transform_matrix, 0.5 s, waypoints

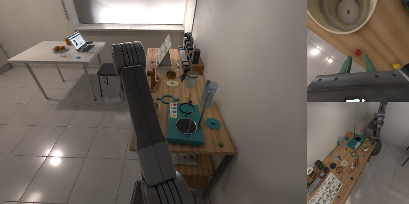R 573 210 57, 0 0 -100, -62 -78 -1, 36. Base. Camera -84 14 780, 76 12 -64, 15 -99 0
matrix: 0.784 -0.620 0.004 0.573 -0.620 -0.784 0.005 0.210 0.000 -0.006 -1.000 0.057; gripper: 0.036
base: 0.000 0.000 0.000

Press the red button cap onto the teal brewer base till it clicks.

matrix: 0.784 -0.620 0.000 0.573 -0.620 -0.784 0.002 0.210 -0.001 -0.002 -1.000 0.018
